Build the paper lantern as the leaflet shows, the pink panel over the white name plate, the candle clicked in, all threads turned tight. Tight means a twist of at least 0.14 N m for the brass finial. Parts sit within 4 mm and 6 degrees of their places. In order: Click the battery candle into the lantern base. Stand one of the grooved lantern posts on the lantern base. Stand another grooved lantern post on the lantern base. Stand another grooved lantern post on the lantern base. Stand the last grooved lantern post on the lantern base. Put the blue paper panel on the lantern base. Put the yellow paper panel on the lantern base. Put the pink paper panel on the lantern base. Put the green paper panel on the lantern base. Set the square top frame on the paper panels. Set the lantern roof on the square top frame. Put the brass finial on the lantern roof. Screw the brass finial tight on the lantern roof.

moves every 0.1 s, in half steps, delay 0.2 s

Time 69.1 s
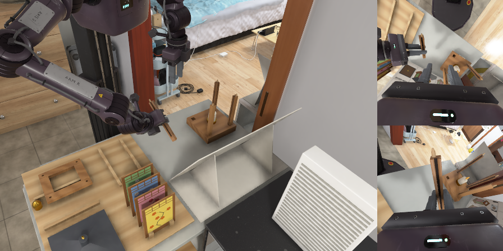C542 R488674448543555572582443495015e397586403 L496637461500600500547500588041e519543529

R527480550545524541500
R522482541539520535500
R515486529527514526500
R510490520516508515500
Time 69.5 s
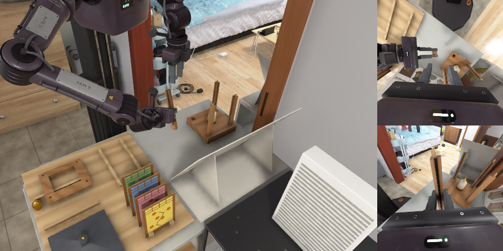C542 R494669460543541580590481461015e401592404 L496637462500600500546500589041e519543529

R504494511509504507500
hold
hold
hold
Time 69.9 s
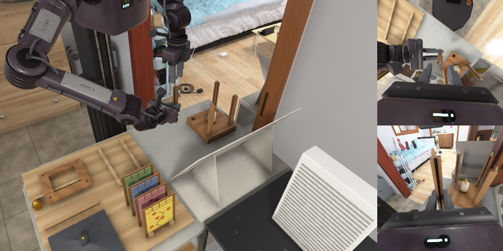C542 R497667464544534583588500453015e402595405 L496637462500600500546500589041e519543528

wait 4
L497508503
L497520503
L497534503503502501500
L499544503
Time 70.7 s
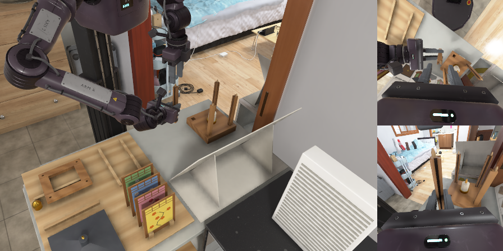C542 R497667464544534583588500453015e402595405 L496637461500600500546500589041e519543528

L498546501
L499544503500500500460
L498532505
L500520504
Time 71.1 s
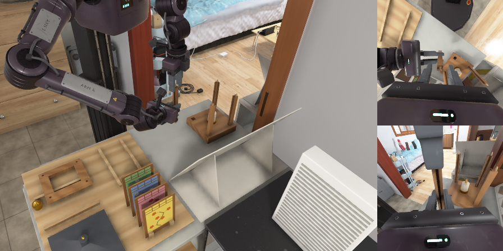C542 R497667464544534583588500453015e402595405 L496647461499600501547499588041e519548526

hold
L499500503
L499498503
hold
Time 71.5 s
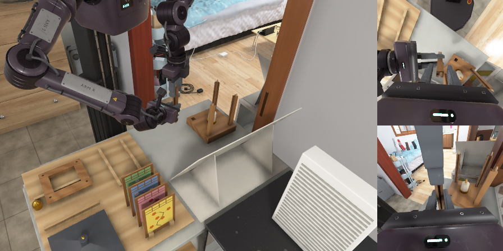C542 R497667464544534583588500453015e402595405 L495652461499600502547499588036e519551524

hold
hold
R501498502500500500525
hold
R499498503
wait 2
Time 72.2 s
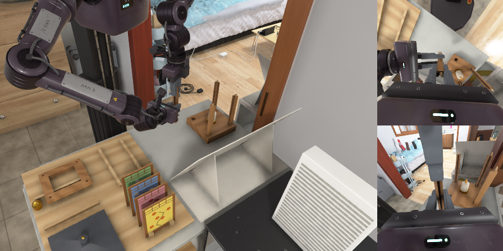C542 R497667464544534583588500453015e402595405 L496652461499600501547499588016e519551524

hold
hold
hold
R497498499
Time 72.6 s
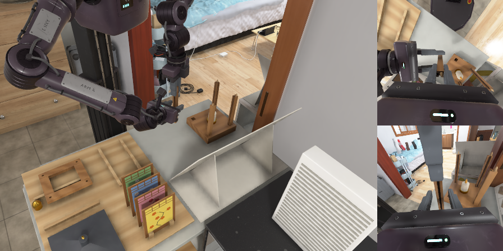C542 R497667464544534583588500453040e402595405 L495652461499600501547499588016e519551524

R492494490
R486488475498500501500
R479482457495500504500
R475480435489502511488 L502498506499494498500
R473480416481504518500 L506498511499486498500
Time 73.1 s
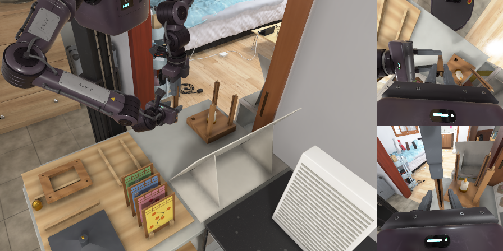C542 R496666461544535583588500453040e401593405 L496652461499600501547499588016e519551524

R473482401474508527500 L515496516500474500500
R477484387466510534500 L524494525500458500500
R477484378461512538500 L532492533498444501500
R477484376457514540500 L538492537498434501500
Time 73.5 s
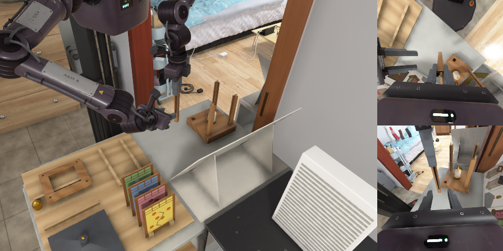C542 R490662442541551575586505449031e395584403 L497652463500600501537499593016e521552526

R476484374455516538500e525476493 L541492540500428500500e527508539
R476484374455518538500e535478491 L541492540502428499500e526502539
R475482372454520537500 L537498535499434498500e516494530
R473482371453520535500 L530508529499444498500e511496524
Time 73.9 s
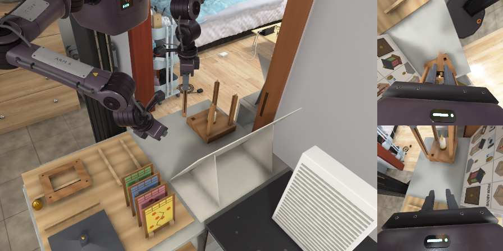C542 R485659414529581550577511437028e396578402 L506650470499600500489500599016e528554536

R474484381456518530500e548474492 L524516523500458500500e511510517
R479492394461516526500e549464494 L515520516500474500500e507514506
R485500416467514519500e545470496 L508522510500486500500e505518502
R489508442475510514500e536482499 L502520506e500514494
